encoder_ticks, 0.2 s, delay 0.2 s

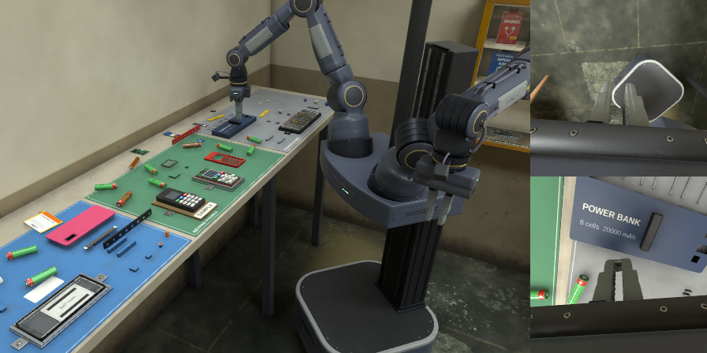R joints 3 20 -37 101 -5 51 -9, 377 -452 924, 0 0 -100, -43 -90 1, 8. L joints -26 -30 -52 112 -42 80 16, 200 472 1024, 0 0 -100, 58 -82 0, 15. Torso joints 498. Base. Camera 772 1070 1535, -27 -83 -49, -95 31 1
2084,2279,1630,3192,1986,2626,1951,8,1757,1708,1454,3324,1571,2961,2226,15,498,0,0,2048

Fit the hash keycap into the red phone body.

1944,2289,1712,3260,1916,2611,1955,6,1756,1708,1454,3324,1572,2961,2225,15,498,0,0,2048
